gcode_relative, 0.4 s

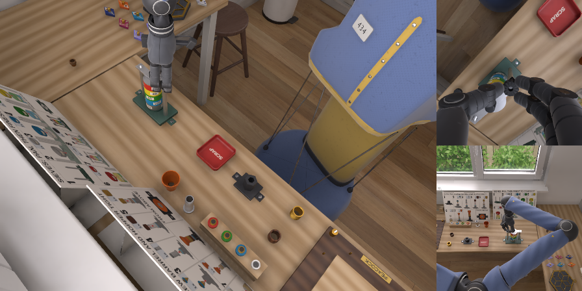R 663 -233 916, 0 0 -100, 50 87 0, 16, tips 0 -20 176, 15 18 178, -15 19 178. Base. Camera 894 359 1621, -33 -41 -85, -87 48 11

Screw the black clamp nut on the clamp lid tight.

G91 G1 X-1.4 Y0.9 Z0.0 A-0.3 B0.0 C-40.0 S1.2
M100 (thumb) 0.0 -1.4 0.8
M100 (index) 0.0 1.0 0.6
